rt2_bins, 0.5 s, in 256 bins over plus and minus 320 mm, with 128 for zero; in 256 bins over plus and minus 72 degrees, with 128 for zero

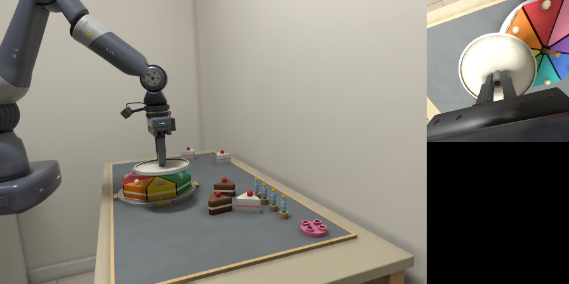R 504 -31 152, 1 -1 -100, -20 98 -1, 18. Base. Camera 540 -864 348, 13 97 -19, 99 -15 -5

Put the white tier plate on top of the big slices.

0 119 172 129 128 129 125 225 128 128 128
